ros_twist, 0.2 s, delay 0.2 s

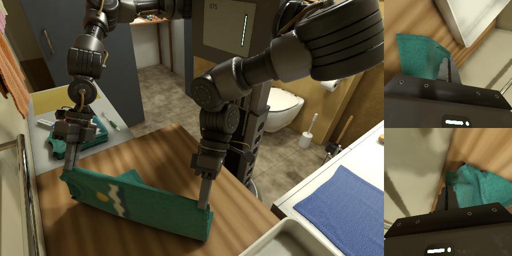R 748 -37 1050, 54 28 -79, -70 -37 -61, 4. L 568 308 1051, 54 28 -80, 70 37 61, 4. Base. Camera 799 502 1513, -56 -56 -62, -71 70 0

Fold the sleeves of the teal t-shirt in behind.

right_twist: {linear: {x: -0.049, y: -0.027, z: -0.026}, angular: {x: 0.00, y: 0.00, z: 0.00}}
right_gripper: {position: 0.006}
left_twist: {linear: {x: -0.049, y: -0.030, z: -0.023}, angular: {x: -0.03, y: 0.05, z: 0.00}}
left_gripper: {position: 0.006}
cmd_vel: {linear: {x: 0.000, y: 0.000}, angular: {z: 0.00}}
